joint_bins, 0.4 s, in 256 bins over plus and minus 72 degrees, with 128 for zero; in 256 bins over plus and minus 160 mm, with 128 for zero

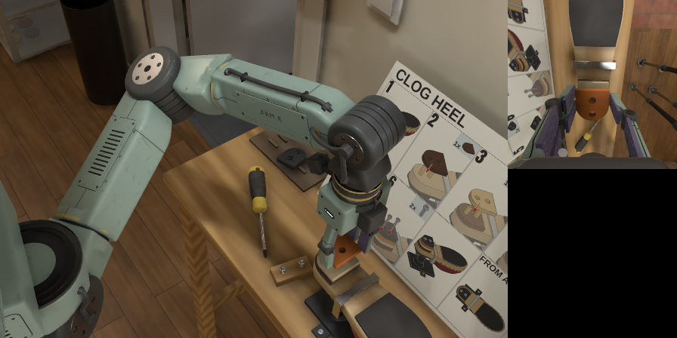R joints -46 108 66 107 -114 -106 10, 641 -82 968, 2 1 -100, -98 -20 -2, 50. Torso joints 557. Base. Camera 319 -461 1691, 28 60 -75, 91 -42 0

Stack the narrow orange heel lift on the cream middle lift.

128 127 129 129 129 128 129 91 128 128 128 128
